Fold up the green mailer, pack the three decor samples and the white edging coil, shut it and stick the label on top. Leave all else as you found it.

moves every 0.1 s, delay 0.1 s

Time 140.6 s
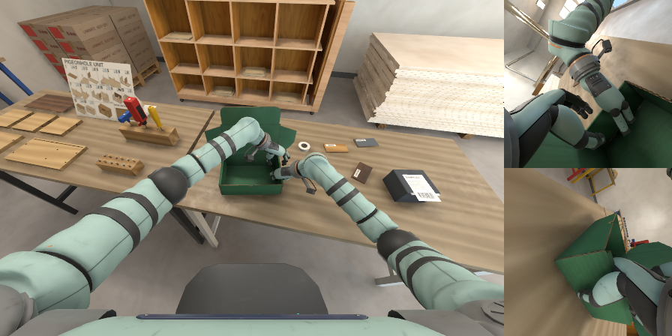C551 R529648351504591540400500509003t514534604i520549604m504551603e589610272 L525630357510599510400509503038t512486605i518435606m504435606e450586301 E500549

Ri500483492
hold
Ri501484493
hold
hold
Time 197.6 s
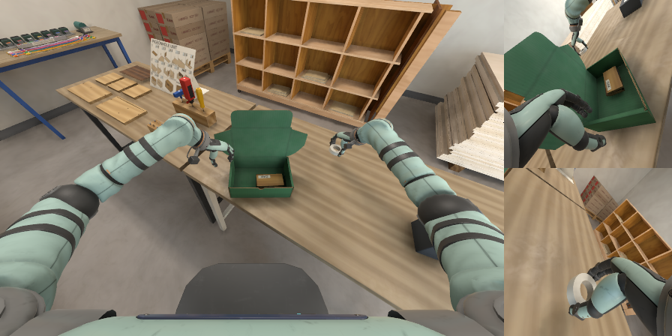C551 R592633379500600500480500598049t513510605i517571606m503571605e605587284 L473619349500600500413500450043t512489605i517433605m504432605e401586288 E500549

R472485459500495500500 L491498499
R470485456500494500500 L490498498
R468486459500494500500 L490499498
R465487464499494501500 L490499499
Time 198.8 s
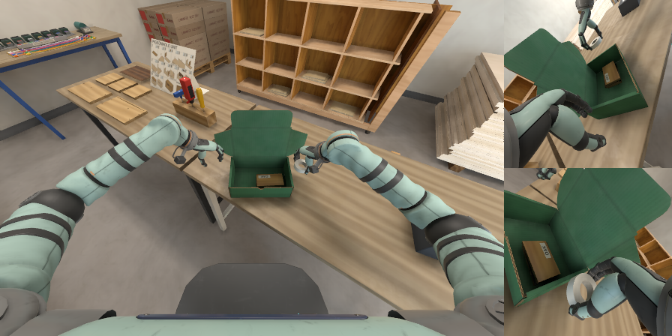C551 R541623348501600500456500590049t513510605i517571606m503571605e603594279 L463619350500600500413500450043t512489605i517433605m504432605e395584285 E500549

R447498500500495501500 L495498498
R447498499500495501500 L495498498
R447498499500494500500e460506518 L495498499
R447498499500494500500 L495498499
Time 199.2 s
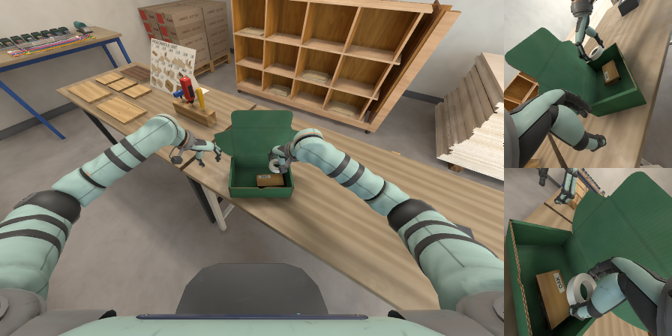C551 R517623348500600500449500586049t513510605i517571606m503571605e587596289 L461619349500600500413500450043t512489605i517433605m504432605e394584283 E500549

R452503499500495501500 L496499499
R460510499501496501500 L497499499
R472522499501497501500 L498498499
R485535499
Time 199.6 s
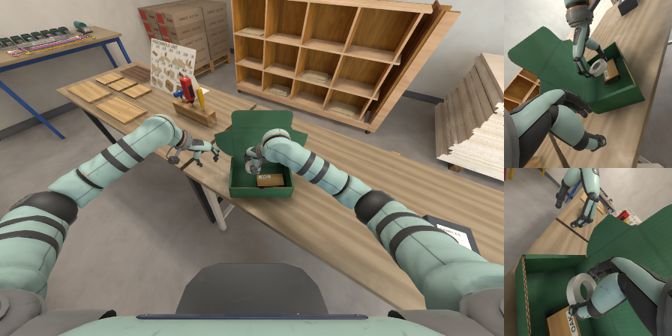C551 R498627348500600500443500582049t513510605i517571606m503571605e573598292 L459620349500600500413500450043t512489605i517433605m504432605e394584283 E500549

R495541499
R500541499
R502535498500499500500
R502523499
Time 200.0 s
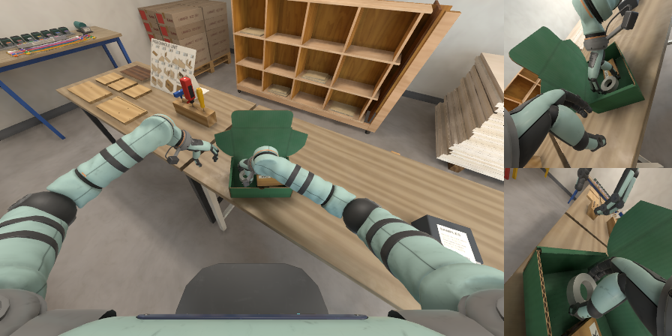C551 R494643348500600500442500581049t513510605i517571606m503571605e570603289 L459619349500600500413500450043t512489605i517433605m504432605e394584283 E500549

R501512499t500508499i500494499m500497499
R501504499t500501500i500499500m500499500
Rt500499500i500501500m500501500
Rt500499500i500502500m500502500
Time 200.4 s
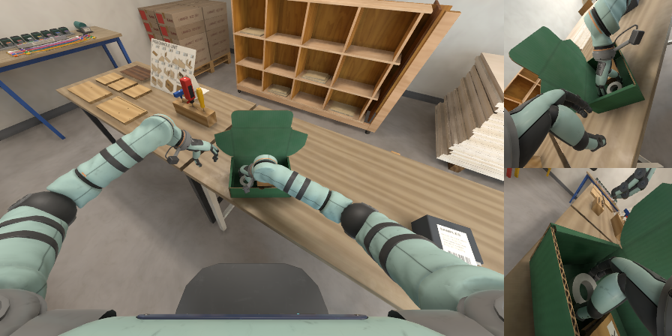C551 R494650348500600500441500581050t513508605i517571605m503571605e569605287 L459619349500600500413500450043t512489605i517433605m504432605e394584283 E500549

Rt500499500i500503500m500503500
Rt500498500i500503500m500504500
Rt500491500i500510500m500510500
Rt500487499i500513499m500513500
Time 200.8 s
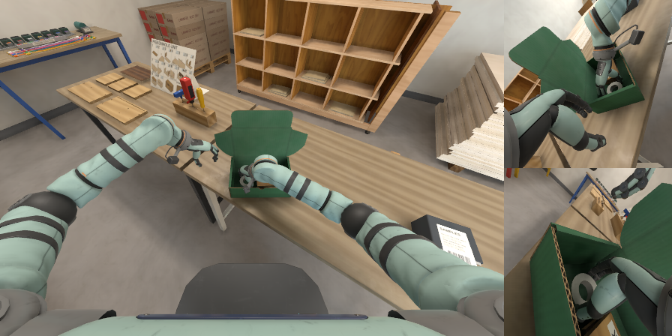C551 R495650348500600500441500581055t513506605i518574605m503574605e569605287 L459619349500600500413500450043t512489605i517433605m504432605e394584283 E500549

Rt500491500i500513499m500513500
Ri500503500m501510500
Ri500497501
hold
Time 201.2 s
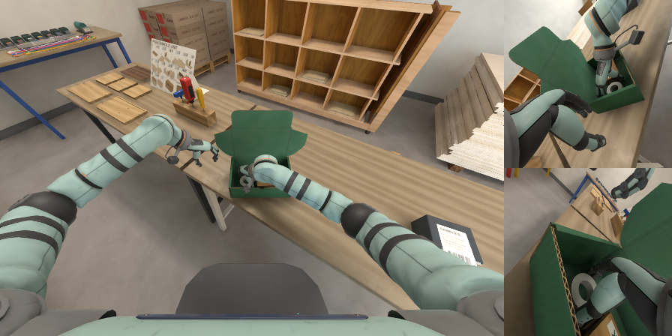C551 R495650348500600500441500581079t513495605i518587605m503586605e569605287 L459619349500600500413500450043t512489605i517433605m504432605e394584283 E500549

Ri500498500m500501500
Rm500499500
Rt500504501i500498501
Rt500511502i500494502m500495501
Rt500517502i500489502m500493501
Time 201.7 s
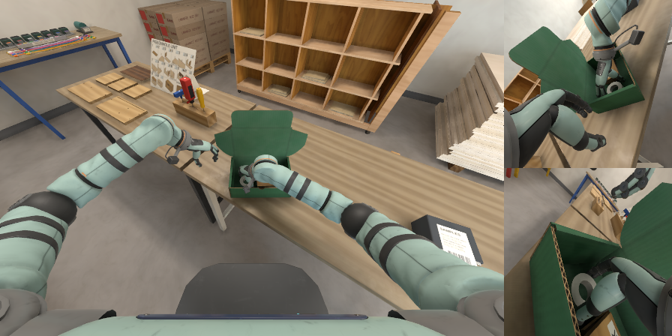C551 R495650348500600500441500581073t513499606i518582606m504587605e569605287 L459619349500600500413500450043t512489605i517433605m504432605e394584283 E500549

R502499499
hold
Rt500507499m500497500
Ri500497499
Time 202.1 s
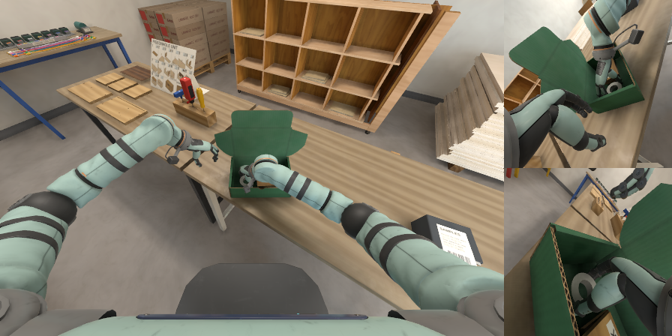C551 R495650348500600500441500581056t513509607i518574608m504581606e569605287 L459619350500600500413500450043t512489605i517433605m504432605e394584283 E500549

Rt500503499i500499499m500499500
R501497499t500498499i500500499
R501477499t500497499
R501456499t500496499i500501499
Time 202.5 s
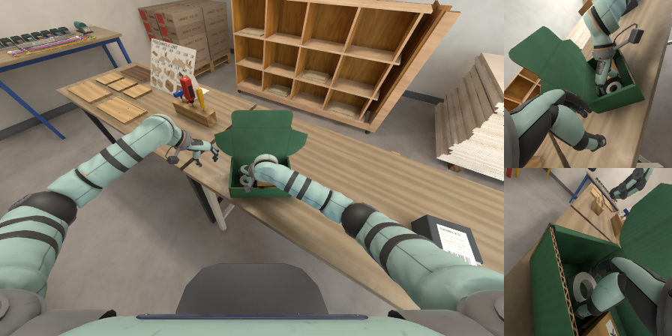C551 R495648348500600499441501581055t513509606i518574606m504580606e570604287 L459619349500600499413500450043t512489605i517433605m504432605e394584283 E500549

R502450499501500500500t500492500i500505500m500501500 L502498498500498500500
R503454498501500501500t500497499i500502499m500498499 L502497497498495500500t501502500i500498500m500498500
R505464498502500502500t500505499i500495499m500492499 L501496496495491499500t501508500i500492500m500492500
R508476497503500502500t500507499i500492499m500489500 L501494496493486499500t500511500i500489500m500489500
